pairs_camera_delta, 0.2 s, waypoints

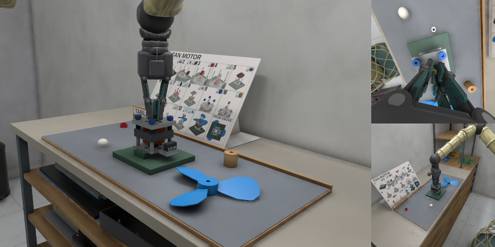R -78 -31 840, -3 97 26, 98 -2 21, 11. Camera 326, 3 -97 -26

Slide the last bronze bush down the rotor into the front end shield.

position x=-1 y=+0 z=+0 rotation rx=-0.1 ry=+0.1 rz=-0.5 grip=+15
